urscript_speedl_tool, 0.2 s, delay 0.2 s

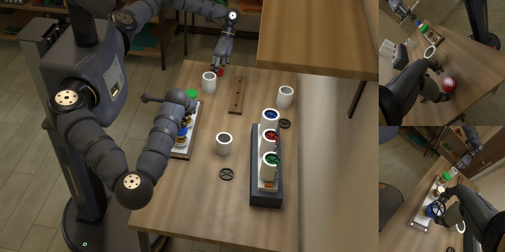R -30 935 946, 0 100 2, 20 -2 98, 45, tips 15 17 124, 24 77 125, 6 77 125, -10 42 56, -22 42 51. L 132 1032 1395, -1 100 -2, 37 2 93, 62, tips 15 -8 125, 24 -85 125, 6 -85 125, -10 -41 66, -22 -39 60. Base. Camera 1075, 0 71 70, 100 0 0

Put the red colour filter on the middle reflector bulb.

speedl(in_tool([-0.003, -0.001, 0.038, 0.00, 0.00, 0.00]), a=5) # right
rq_move(175) # right
set_thumb([0.000, 0.000, 0.000]) # right
set_index([0.000, 0.000, 0.000]) # right
set_middle([0.000, 0.000, 0.000]) # right
set_ring([0.000, 0.000, 0.000]) # right
set_little([0.000, 0.000, 0.000]) # right
speedl(in_tool([-0.002, -0.001, 0.025, 0.00, 0.00, 0.00]), a=5) # left
rq_move(102) # left
set_thumb([0.000, -0.016, 0.000]) # left
set_index([0.000, 0.019, 0.000]) # left
set_middle([0.000, 0.021, 0.000]) # left
set_ring([0.000, 0.000, 0.000]) # left
set_little([0.000, 0.000, 0.000]) # left
set_base([0.000, 0.000, 0.00])
